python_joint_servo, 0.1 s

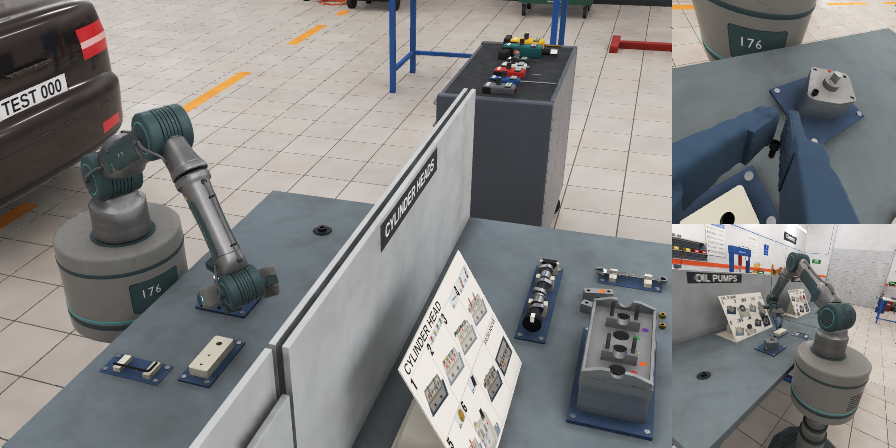R joints 6 54 86 10 95 9, 458 -2 99, -78 25 -57, 32 95 -2, 7. Torso joints 207. Base. Camera 1767 -833 1076, -65 60 -46, 70 72 -4
arm.servo_j([0.104, 0.935, 1.506, 0.172, 1.654, 0.157])
arm.gripper.move(0.007)
torso.move(0.207)
base.move(0.000, 0.000, 0.000)

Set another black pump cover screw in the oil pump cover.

arm.servo_j([0.034, 0.901, 1.551, 0.095, 1.624, 0.091])
arm.gripper.move(0.000)
